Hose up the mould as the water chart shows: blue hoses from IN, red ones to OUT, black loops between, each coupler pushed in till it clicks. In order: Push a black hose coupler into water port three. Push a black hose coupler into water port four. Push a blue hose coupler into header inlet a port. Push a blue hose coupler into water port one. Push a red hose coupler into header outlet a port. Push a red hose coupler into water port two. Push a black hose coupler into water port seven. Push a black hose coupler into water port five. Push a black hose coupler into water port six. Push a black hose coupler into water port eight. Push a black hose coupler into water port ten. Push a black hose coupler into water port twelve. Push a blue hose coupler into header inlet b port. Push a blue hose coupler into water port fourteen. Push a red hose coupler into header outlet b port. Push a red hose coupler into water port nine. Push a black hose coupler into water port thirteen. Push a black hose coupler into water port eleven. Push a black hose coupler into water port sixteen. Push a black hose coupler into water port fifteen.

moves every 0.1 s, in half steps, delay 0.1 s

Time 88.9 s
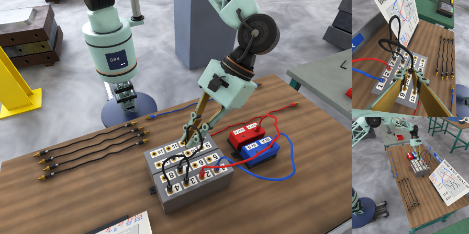C548 R513630346453584474443494582014e482516452

R574526479488504497500
R551526484
R527520490
R510516495
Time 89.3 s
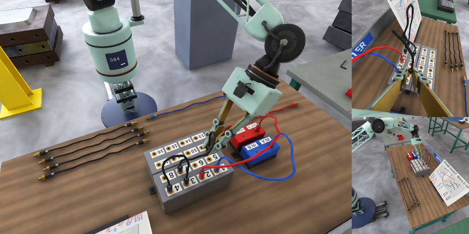C548 R525635343453583471445498584014e490528451

hold
R502504500
R502500500500500500500
hold
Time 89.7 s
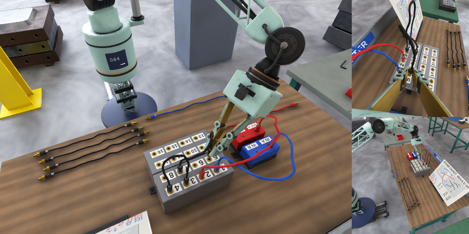C548 R526636343454584470445499583014e490528451

hold
R500506500
R500512500500500498500
R500516500
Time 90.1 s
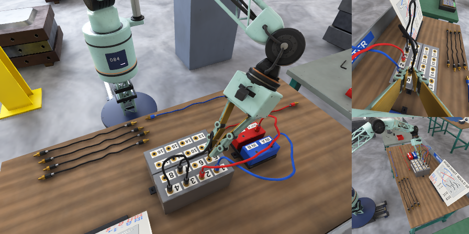C548 R526638343454584471445499583014e490529451

R500514500
R500514500
R500514500
R500516500
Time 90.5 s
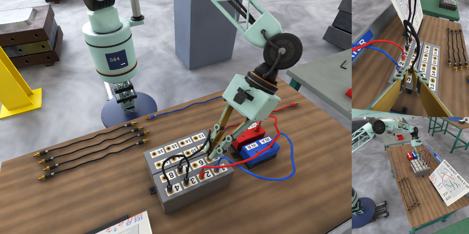C548 R526640343454584471445499583014e490530450

R500518500
R500522500
R500522500
R500526498
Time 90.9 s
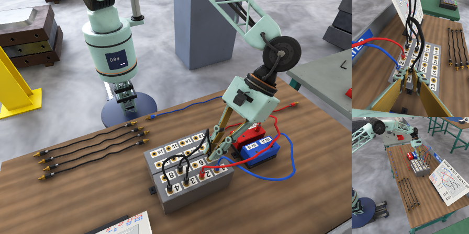C548 R526642343454583470445499583014e491531450

R500528498
R498522500
R498520500
R498512500
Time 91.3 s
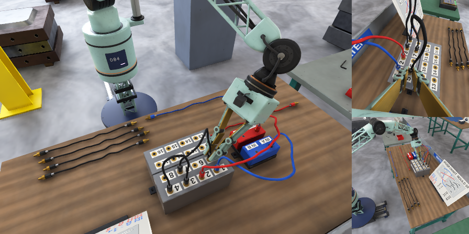C548 R526643343453583469445500583014e491531450

R498502498
hold
hold
R500502500500500500512
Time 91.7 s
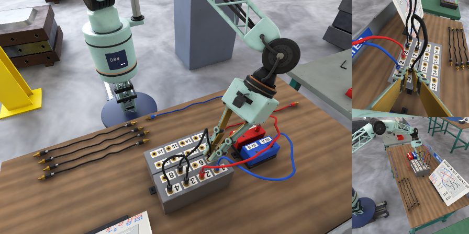C548 R526643343454584471445499583014e491531450

hold
hold
hold
hold
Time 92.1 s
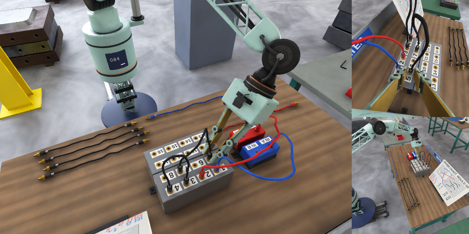C548 R526643343454584471445499583026e491531450

hold
R504496502
R510488507
R515478517502500496500
R514470531505500492500
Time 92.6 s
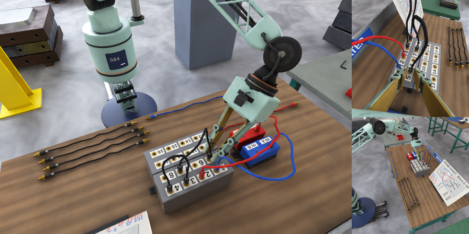C548 R528641345455585471445499583026e491529451

R501470546511498483503
R482478559520498471500
R463484565527500464500
R449494572531502456500
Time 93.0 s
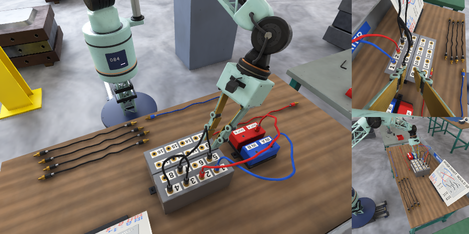C548 R524636356470593480443500582029e480509455

R438500576536500451500
R425502569538500447500
R417506558540502447500
R409514537538504451500
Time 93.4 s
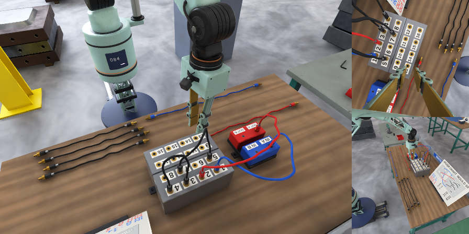C548 R510637372503600501443501582029e455488454

R402520517536506453500
R398526502533506454500
R394530494531506458500
R392530490529506458500
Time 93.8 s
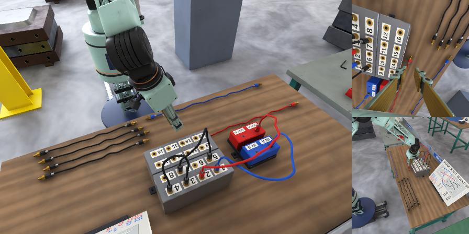C548 R489642374534592521446501584029e431489442

R387534488527508458500
R379538483527510460500
R377542481523512462500
R379546479521512463500
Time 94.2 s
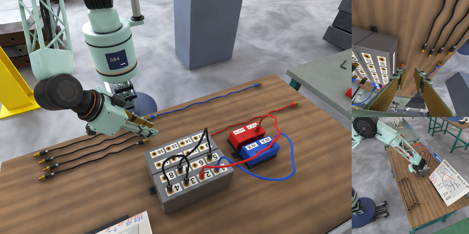C548 R464650370559574532452500588029e405503426

R393546488516512467500
R412550495512510473500
R441546508507506482500
R465540513505504492500
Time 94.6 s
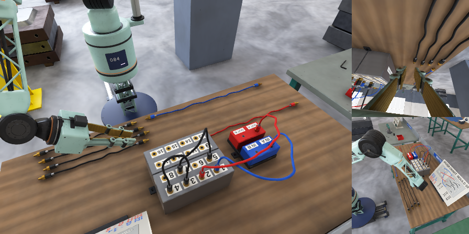C548 R445660369574558533459501591029e385519417

R485528515
R493518512
R498510506
hold
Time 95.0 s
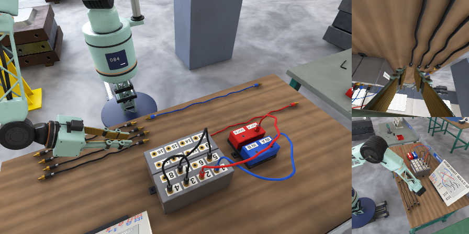C548 R443664372575557533460500592029e383522415

R500500500
hold
R502500500
R508504503
